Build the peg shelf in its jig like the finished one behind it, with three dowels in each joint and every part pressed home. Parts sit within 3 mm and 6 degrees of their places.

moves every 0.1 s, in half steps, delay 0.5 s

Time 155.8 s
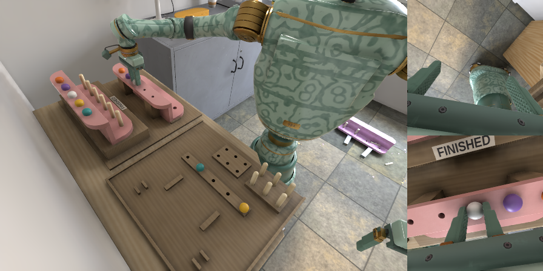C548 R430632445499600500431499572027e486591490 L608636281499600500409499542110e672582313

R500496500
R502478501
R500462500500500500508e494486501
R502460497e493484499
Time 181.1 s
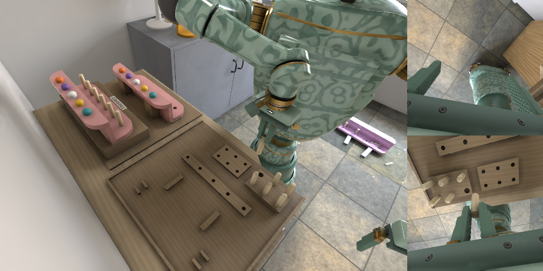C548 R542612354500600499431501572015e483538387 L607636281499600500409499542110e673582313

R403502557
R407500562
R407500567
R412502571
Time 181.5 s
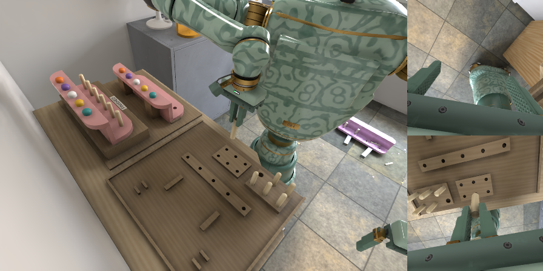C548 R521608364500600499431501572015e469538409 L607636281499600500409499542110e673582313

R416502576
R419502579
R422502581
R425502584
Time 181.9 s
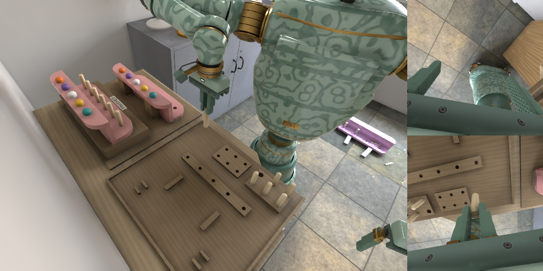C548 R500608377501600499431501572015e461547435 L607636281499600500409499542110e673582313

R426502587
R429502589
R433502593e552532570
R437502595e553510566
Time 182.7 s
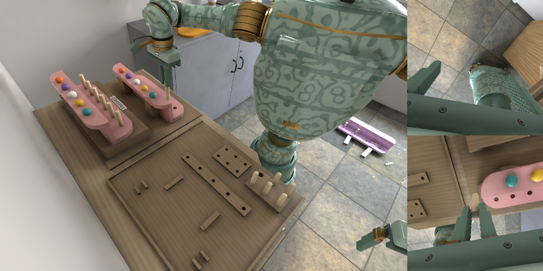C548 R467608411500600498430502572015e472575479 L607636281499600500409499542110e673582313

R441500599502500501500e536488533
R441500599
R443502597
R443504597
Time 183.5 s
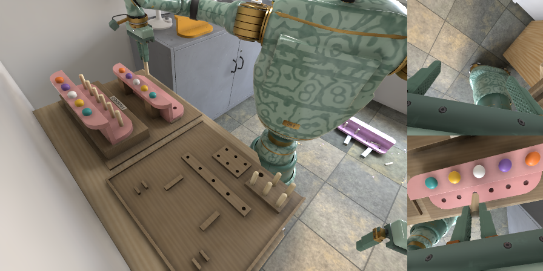C548 R441609452500600499431501572015e491574499 L607636281499600500409499542110e672582313

R457568573e487554475
R470578552e491554475
R483578532503500500500e497550478
R492564517
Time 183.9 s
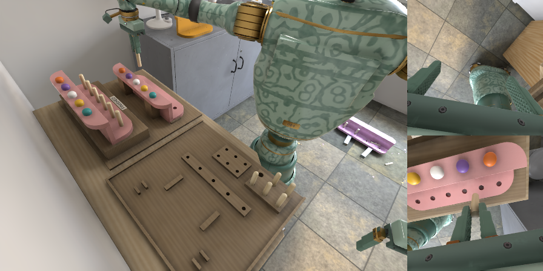C548 R428612472500600499431501572015e493577500 L607636281499600500409499542110e672582313

R497546508
R500522503
R502506501
hold
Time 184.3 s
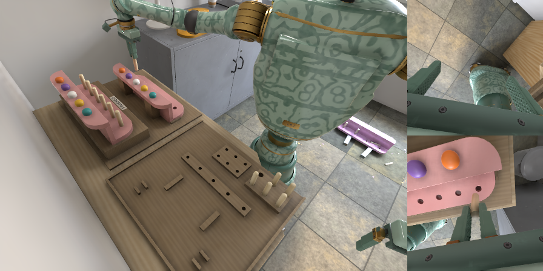C548 R420626486500600499431501572015e490587495 L607636281499600500409499542110e672582313

hold
R500512500
R500522497
R500524497
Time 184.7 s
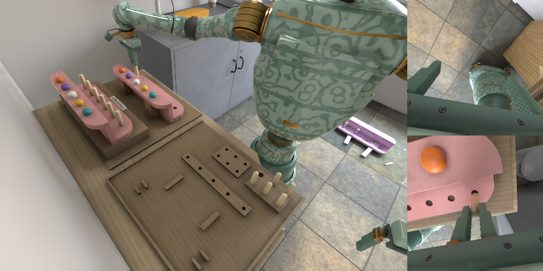C548 R419634487500600500431500572015e490592493 L607636281499600500409499542110e673582313

R500522500
R500522500
R500520500e502516491
R502516501
hold
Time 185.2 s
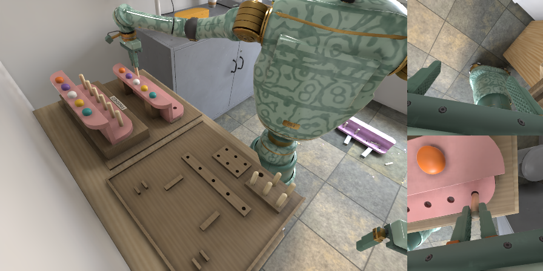C548 R419637487500600500431500572015e490594492 L607636281499600500409499542110e672582313

hold
R500508503
R500502503498500499510
hold
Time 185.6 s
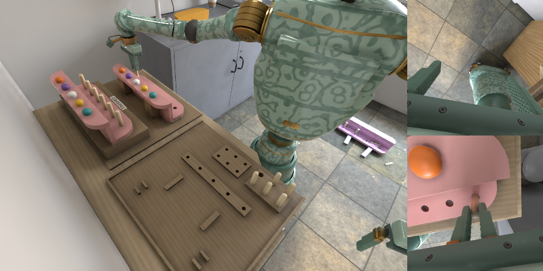C548 R419641486500600500431500572015e490596491 L608636281499600500409499542110e672582313

R502502501
hold
hold
hold
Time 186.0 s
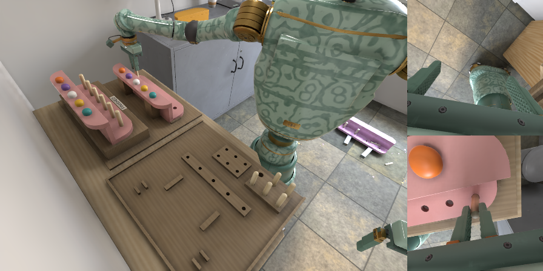C548 R419640486500600500431500572015e490596491 L607636281499600500409499542110e672582313

R500496500
R502480501
R502466501
R500472500
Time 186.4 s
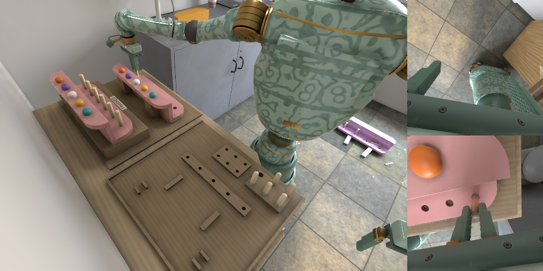C548 R419641486500600500431500572023e491596491 L607636281499600500409499542110e672582313

R500486500
hold
hold
R500498500500500500476
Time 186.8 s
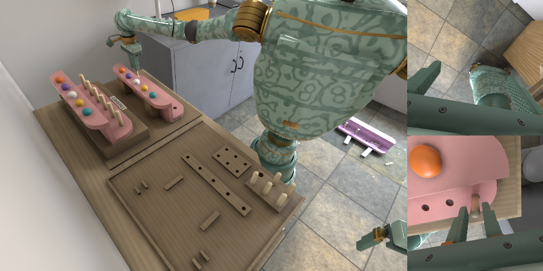C548 R419639486500600500431500572025e491595492 L607636281499600500409499542110e672582313

hold
hold
hold
R502502501
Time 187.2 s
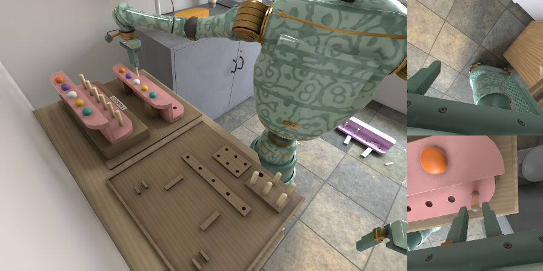C548 R419635486500600500431500572025e490593493 L607636281499600500409499542110e672582313

R502510501
R502518501
R500522500e503518492
R502526501
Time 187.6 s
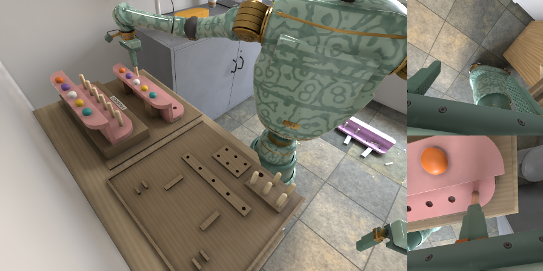C548 R419635486500600500431500572000e490592493 L607636281499600500409499542110e672582313

R503528502
hold
R502526504
hold
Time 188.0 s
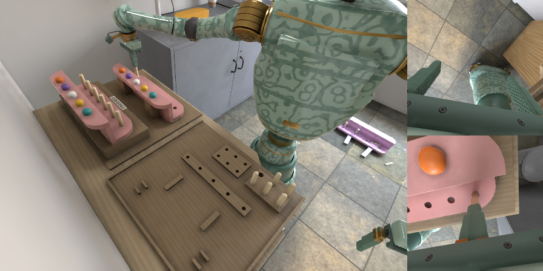C548 R419637486500600500431500572000e490593492 L607636281499600500409499542110e672582313

R502522504
R502506504
R503486500498502499536
R513460480
R527440458e510474520
R542448436e514476521
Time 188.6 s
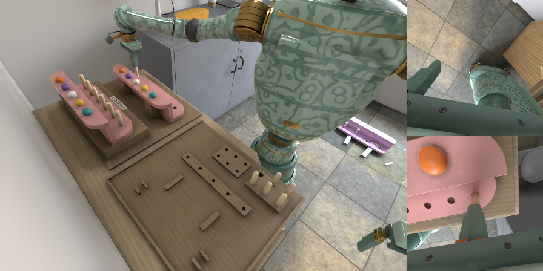C548 R419637486499600500430499572000e490594492 L608636281499600500409499542110e672582313

R551466418e516474522
R554482410e514478518
R558488406e509484512
R561494405e501484506
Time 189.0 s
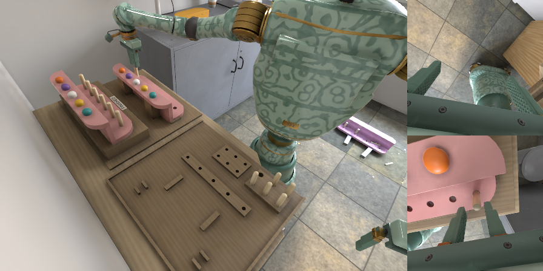C548 R420633485500600500431500572036e491592494 L607636281499600500409499542110e672582313

R561498405e492480501
R559498404e484482495
R557498403e474480488
R558498406e469478484
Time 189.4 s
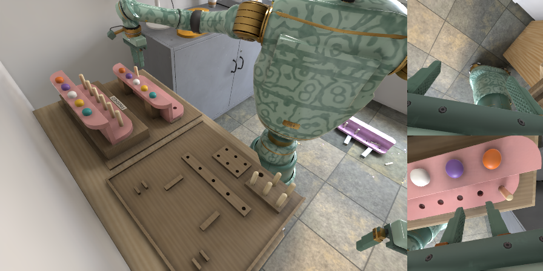C548 R430625468499600500431499572036e495587498 L607636281499600500409499542110e672582313

R559500407e461476475
R559500404e453476466
R559498404e447478457
R562498406e445474450
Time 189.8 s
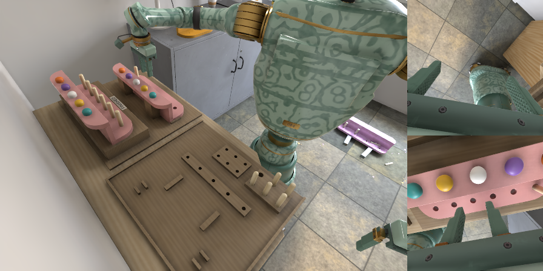C548 R443624448499600500431499572036e494583499 L607636281499600500409499542110e672582313

R564500408e442472440
R565500409
R568498411
R572498414
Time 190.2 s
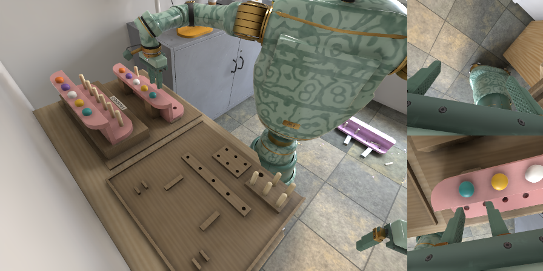C548 R456624427500600500431500572036e485578494 L607636281499600500409499542110e672582313

R575498416
R578498419
R580500420e466458380
R580500423
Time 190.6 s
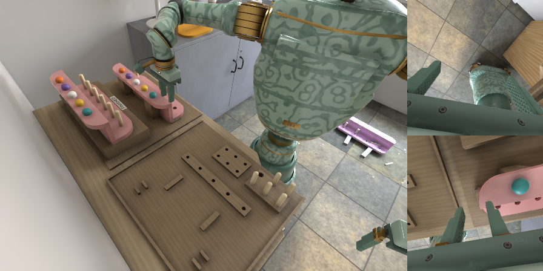C548 R470624408500600500431500572036e472572480 L607636281499600500409499542110e672582313

R583498425
R588498429
R590498433
R593498435
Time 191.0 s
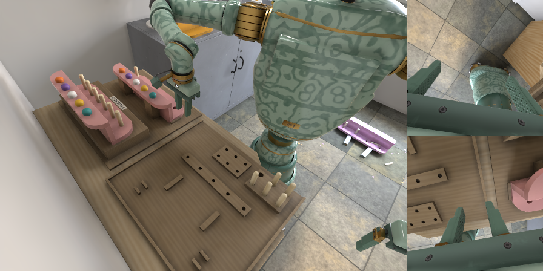C548 R486624390500600500431500572036e462563458 L607636281499600500409499542110e672582313

R595498439
R596498441
R598500442
R600500443
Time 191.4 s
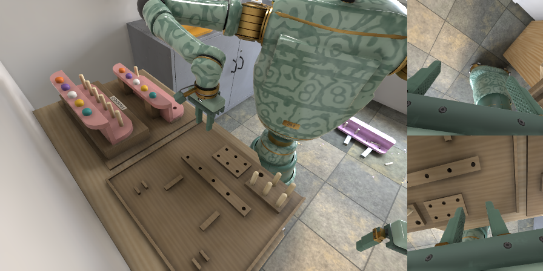C548 R504624374500600501431499572036e460555429 L607636281499600500409499542110e672582313

R598504445
R597510443
R594518447
R582530452
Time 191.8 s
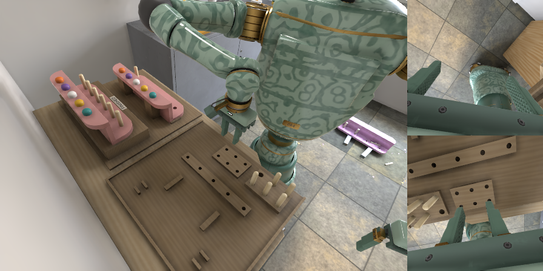C548 R524624361500600501431499572036e468550403 L607636281499600500409499542110e672582313

R565540462
R541540476
R521536489
R506520495
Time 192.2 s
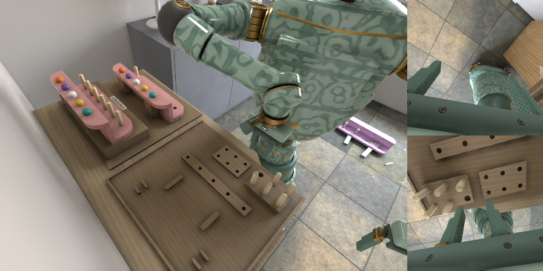C548 R545626349500600501431499572036e484549381 L607636281499600500409499542110e672582313

R501506498
hold
hold
R499512502
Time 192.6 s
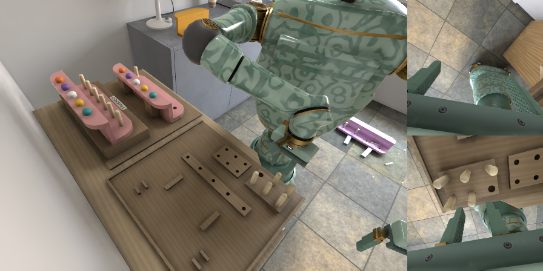C548 R559634341500600501431499572036e497554370 L607636281499600500409499542110e672582313

R500526503
R502528501
R500524500
R502516501
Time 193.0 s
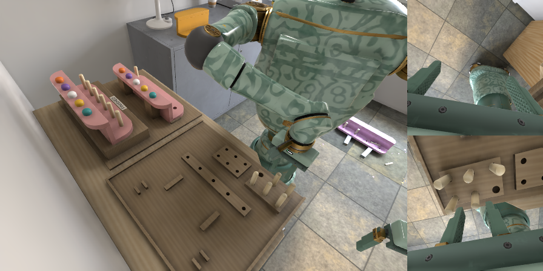C548 R560636340500600500431500572036e498556369 L607636281499600500409499542110e672582313

R502506501
hold
R500500500499500502464
hold
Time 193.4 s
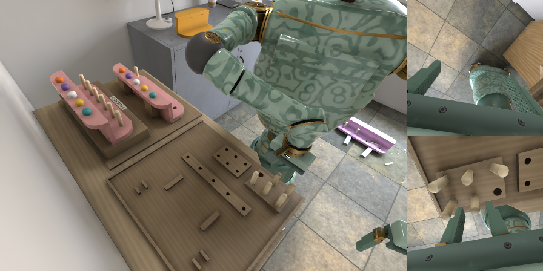C548 R560641340500600500431500572036e499559369 L607636281499600500409499542110e672582313

hold
hold
hold
hold
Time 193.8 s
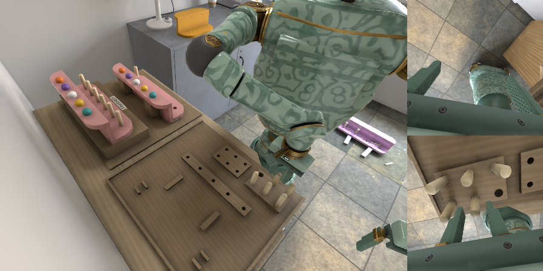C548 R560643340500600500431500572036e499561369 L607636281499600500409499542110e672582313

R500478503e495494504
R499456502e494480505
R495434504e490458510
R489418507e484440518
R477408517
R459410527
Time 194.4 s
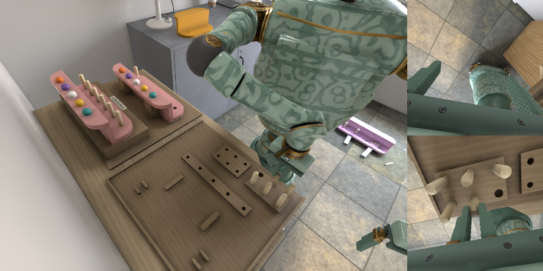C548 R560643340500600500431500572015e499561368 L607636281499600500409499542110e672582313

R440422535
R426440544
R415458551
R411474553
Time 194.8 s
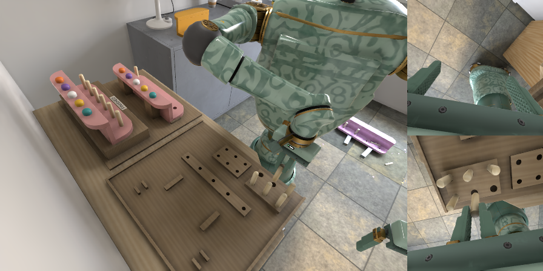C548 R559629340500600499431501572015e496552371 L607636281499600500409499542110e672582313

R407486555
R406494556e435520597
R406500556
R405502558
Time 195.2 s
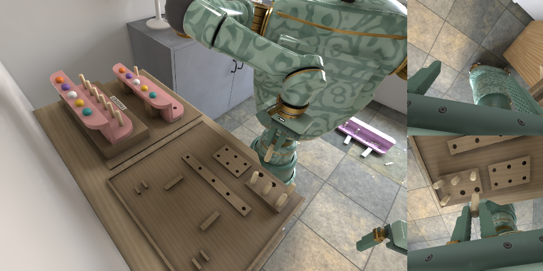C548 R547613348500600499431501572015e485540383 L607636281499600500409499542110e672582313

R408502560
R408502563
R411502566
R415500571
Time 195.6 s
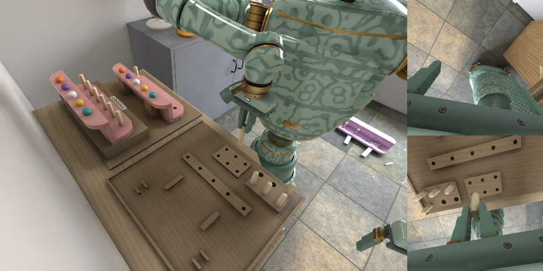C548 R527609359500600499431501572015e470541403 L607636281499600500409499542110e672582313

R418500573
R419502576
R422502578
R425502581
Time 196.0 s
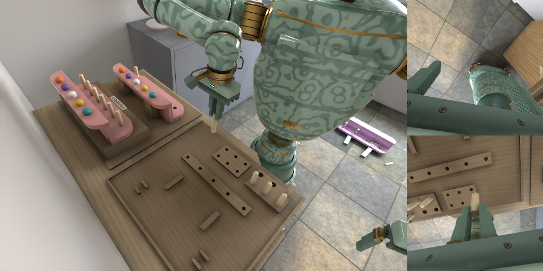C548 R507609371500600499431501572015e461548429 L607636281499600500409499542110e672582313

R430502585
R431502586
R434502588e547552569
R436502592e551542565
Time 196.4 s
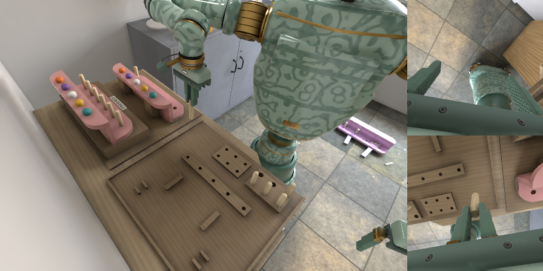C548 R489609387500600498431501572015e461558455 L607636281499600500409499542110e672582313

R438502594503500500500e552518563
R441502596e554502562
R445502597e553492556
R445500597e549488548
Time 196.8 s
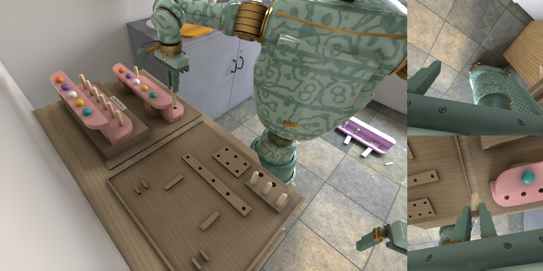C548 R473609404500600498431501572015e470570476 L607636281499600500409499542110e672582313

R445500597e543490539
R445502597e538500529
R447504598e533498526
R447510598
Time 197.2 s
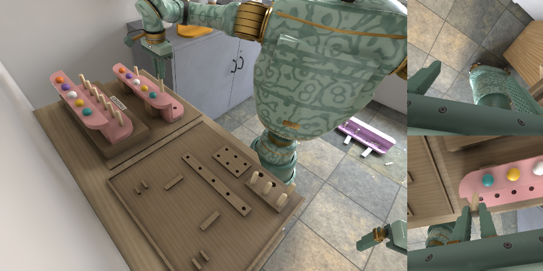C548 R460609424501600499431502572015e481576490 L607636281499600500409499542110e672582313

R448520596
R449534592e514540501
R454554583e511556493
R462568569e505558486
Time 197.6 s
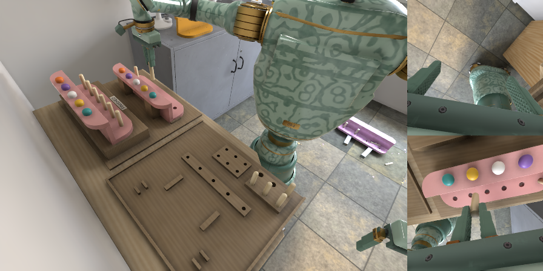C548 R448609444501600499431502572015e491575499 L607636281499600500409499542110e672582313

R475576549e506562482
R484578531e507560481
R492564517e508548483
R498542506e506530489
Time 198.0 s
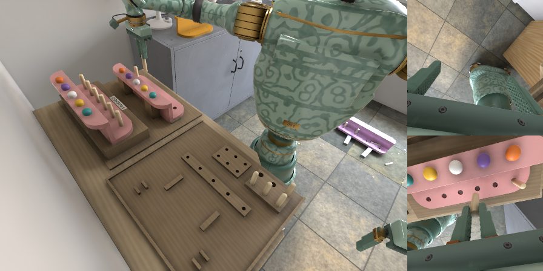C548 R436613464501600498431502572015e496579501 L607636281499600500409499542110e672582313

R500522503e502516494
hold
hold
hold
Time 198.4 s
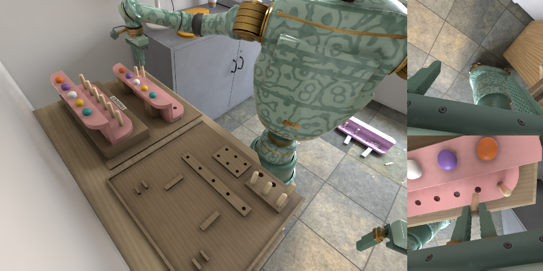C548 R430629475500600499431501572015e497592498 L607636281499600500409499542110e672582313

R500510500
R501522498
R500526500
R500524500
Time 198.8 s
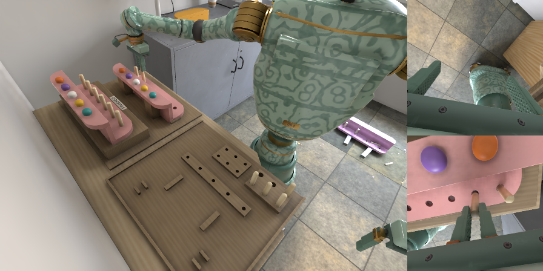C548 R430635476500600499431500572015e498596496 L607636281499600500409499542110e672582313

R500522500e503520490
R500520500
R500516500
hold
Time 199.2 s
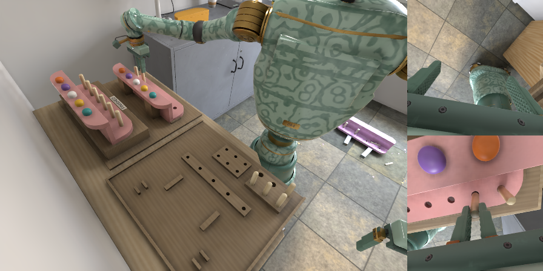C548 R430637476500600499431500572015e498598496 L607636281499600500409499542110e672582313

hold
R502508501
R502502501500500500512
R500500500
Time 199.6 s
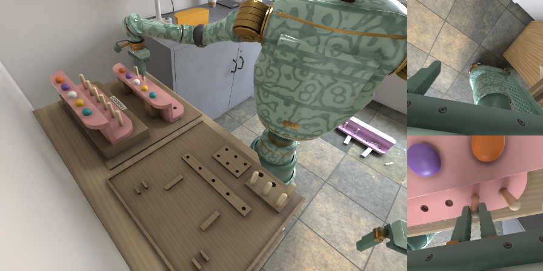C548 R429641476499600500431500572015e498601494 L607636281499600500409499542110e672582313

hold
hold
R502496501
R502480501
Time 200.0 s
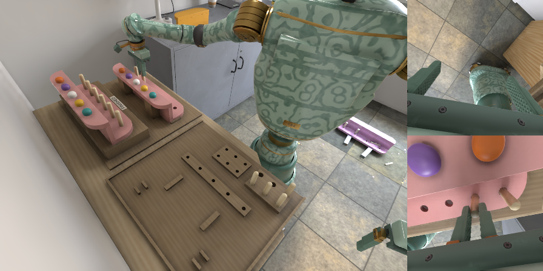C548 R429641476499600500431500572015e498601494 L607636281499600500409499542110e672582313

R502460497500500500510e493476509
R510444480e493464515
R522438462e497456520
R538450438e497458518
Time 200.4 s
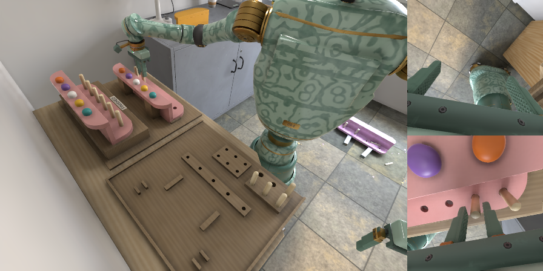C548 R429641476499600500431500572027e499600494 L607636281499600500409499542110e672582313

R548466418e497466513
R554478408e492470507
R555486406e486472502
R553494405e478472496
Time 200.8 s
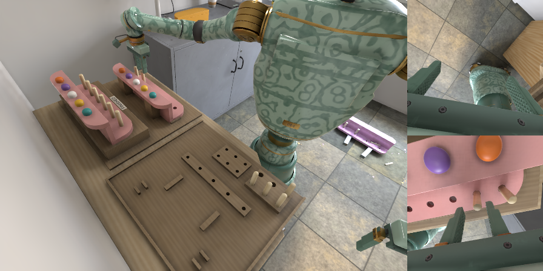C548 R430634474499600500431500572037e498595497 L607636281499600500409499542110e672582313

R555498403e470476487
R556498404e463480479
R555498406e456480471
R556500404e450476464
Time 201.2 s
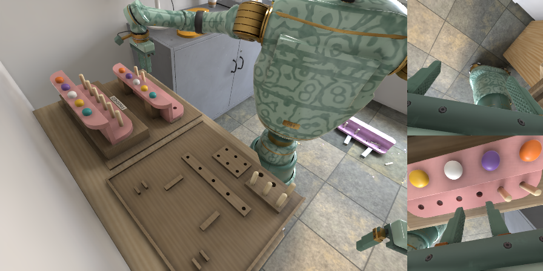C548 R440625458499600500431499572037e497588500 L607636281499600500409499542110e672582313

R556500404e445472457
R559500407e442474448
R561498408
R562498409
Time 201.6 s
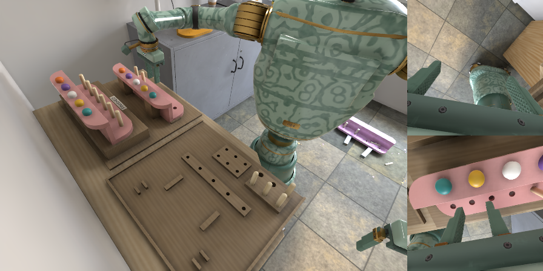C548 R452624437499600500431499572037e491582497 L607636281499600500409499542110e672582313

R566498412
R570498413
R573500415
R575498419
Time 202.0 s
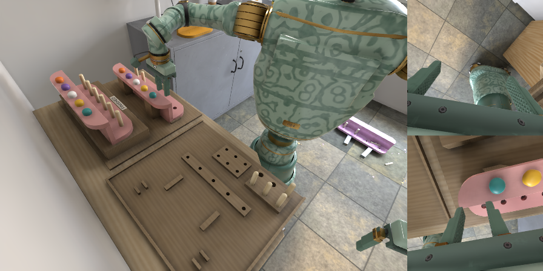C548 R465625417500600501431499572037e479576487 L607636281499600500409499542110e672582313

R577498420e472454380 Le498500499
R578498422
R580498423
R585498426
